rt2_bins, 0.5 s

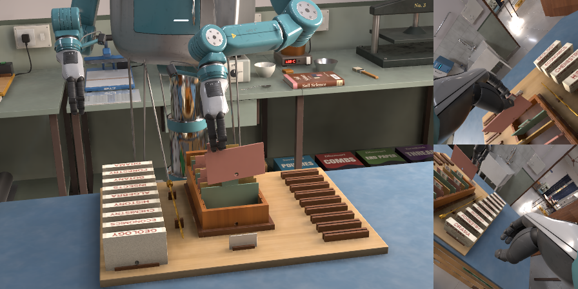R 423 -112 242, 0 0 -100, 87 49 0, 25, tips 15 27 125, 21 66 125, 4 67 125. L 517 278 216, -6 3 -100, -87 -49 4, 0, tips 16 -41 124, 20 -54 125, 4 -53 124. Base. Camera 1687 703 690, -88 -32 -36, -33 94 -3

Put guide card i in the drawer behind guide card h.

0 128 128 128 128 128 128 188 128 128 128 128 128 128 128 128 128 130 127 110 130 128 128 255 128 128 128 128 128 128 128 128 128 128 128 128
